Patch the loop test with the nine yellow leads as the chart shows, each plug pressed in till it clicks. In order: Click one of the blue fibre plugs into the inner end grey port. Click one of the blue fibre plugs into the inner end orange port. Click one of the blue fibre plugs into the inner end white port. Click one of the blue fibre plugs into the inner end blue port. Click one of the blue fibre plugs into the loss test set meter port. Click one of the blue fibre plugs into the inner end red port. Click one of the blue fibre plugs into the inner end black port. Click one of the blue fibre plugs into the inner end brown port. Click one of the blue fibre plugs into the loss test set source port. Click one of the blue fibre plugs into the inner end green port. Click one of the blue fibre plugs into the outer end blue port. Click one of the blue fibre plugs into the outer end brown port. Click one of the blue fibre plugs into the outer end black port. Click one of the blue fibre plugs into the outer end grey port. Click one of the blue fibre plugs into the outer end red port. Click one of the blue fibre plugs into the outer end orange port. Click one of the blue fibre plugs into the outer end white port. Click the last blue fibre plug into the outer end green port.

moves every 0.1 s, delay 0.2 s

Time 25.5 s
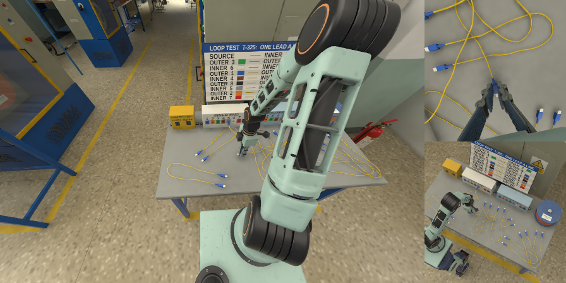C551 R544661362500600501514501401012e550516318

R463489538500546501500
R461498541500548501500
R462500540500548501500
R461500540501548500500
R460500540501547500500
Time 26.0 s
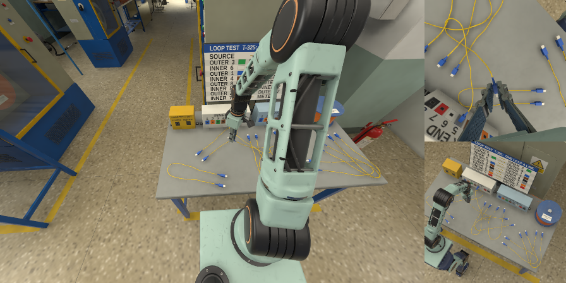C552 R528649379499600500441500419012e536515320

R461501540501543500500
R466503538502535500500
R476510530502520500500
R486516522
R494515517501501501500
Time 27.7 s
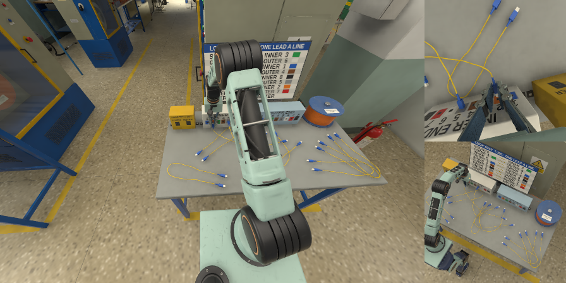C551 R503655410500600502400500493012e515536337

R500500505
R499500505
R499499506
R499499507
R499499508
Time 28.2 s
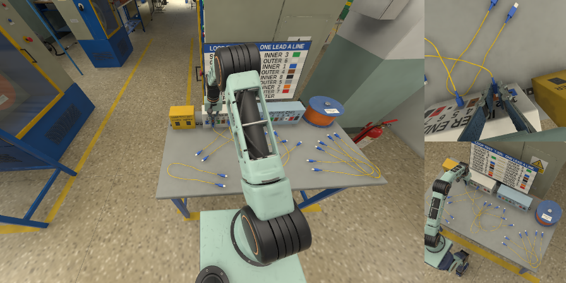C551 R503655412500600502400500494012e515538338

R499499509
R499499510
R499499511
R499499508
R500499503
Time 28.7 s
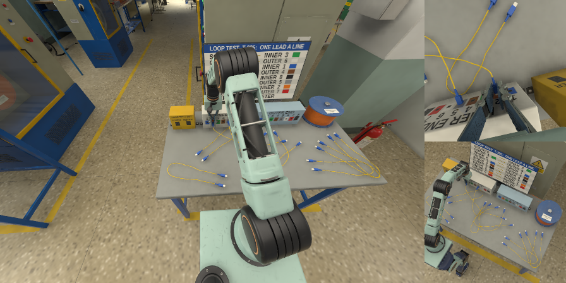C551 R503655414500600500400500494012e515540340

R500499500
R500499499
R500498499
hold
hold
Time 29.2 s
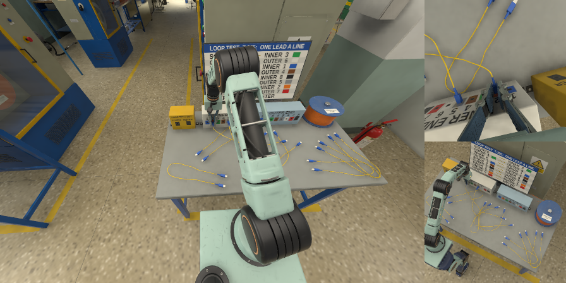C552 R503655413500600502400500494012e515539339

R500500500
hold
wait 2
R500500499500500500510
R500500499500500500509
hold
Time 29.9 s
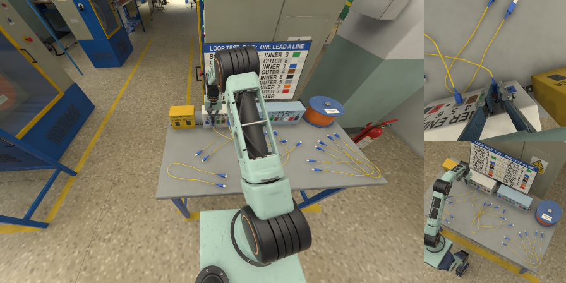C551 R503655414500600502400500494012e515539339

hold
hold
hold
R508488494500500500506
R519478487
R537481485500501500500
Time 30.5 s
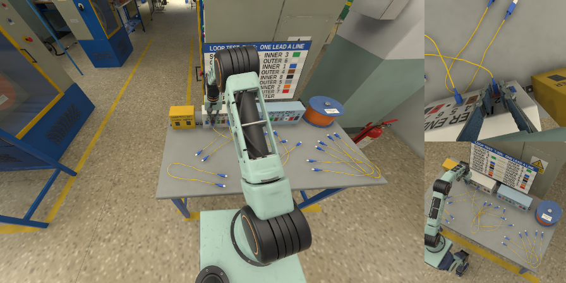C552 R503655413500600502400500494021e515539339

R552493486499501500500
R560500487498501500500
R560500487
R561500486499502500500
R557500487
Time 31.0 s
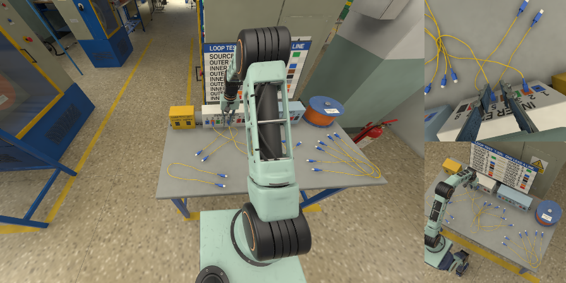C552 R528649405500600501400500495027e526529333

R550500489499501500500
R543500491
R534501492499501499500
R525500494
R512500497
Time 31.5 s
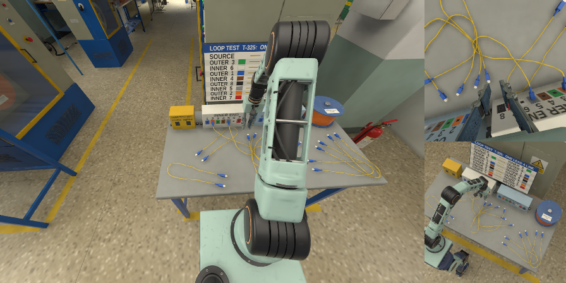C551 R555649399499600500400499497027e540526331

R505500499
hold
hold
hold
R499515501500500500491
R499529502
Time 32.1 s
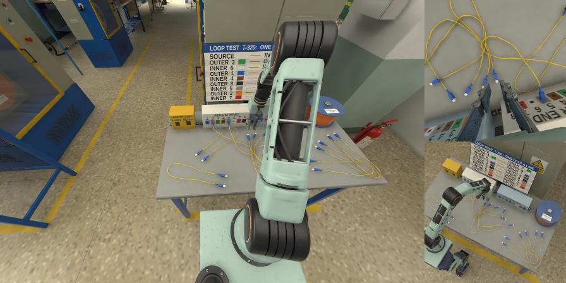C551 R560649398500600500400500498027e543526331

R499535502
R500533501
R500526500
R500518499
R500509493
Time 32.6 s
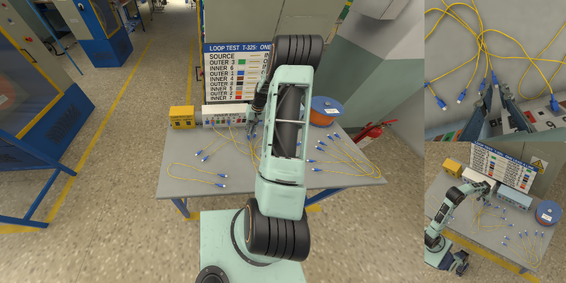C551 R560662399500600500400500498018e544533337

R500503487
R500499491
R500500496
hold
hold
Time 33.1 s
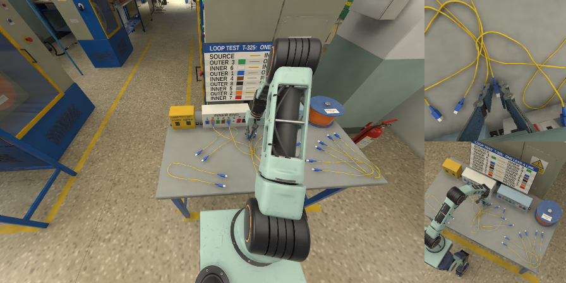C551 R560667396500600500400500498018e545534337

R500499500500500500482
hold
hold
hold
hold
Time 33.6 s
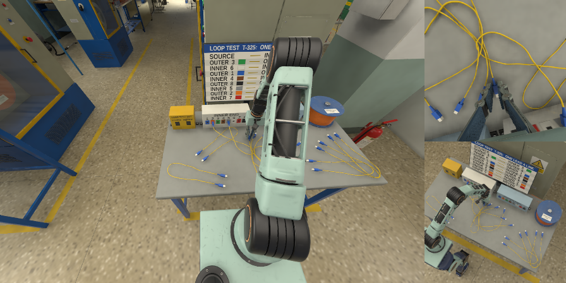C551 R560667395500600500400500498013e545534337

hold
hold
hold
R500484501
R497468502
R485458507500498500500
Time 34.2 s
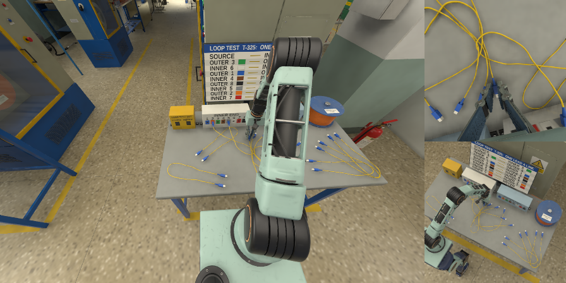C551 R560667395500600500400500498012e545534337

R471460514500497500500
R459474520501497500500
R455493523501497500500
R464509522
R478516519500499500500
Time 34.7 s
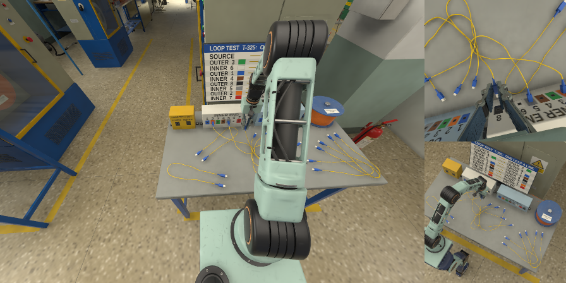C551 R548649401500600501400500495012e538526331

R490514516
R497508512
R499504506
R500501502
R500500500
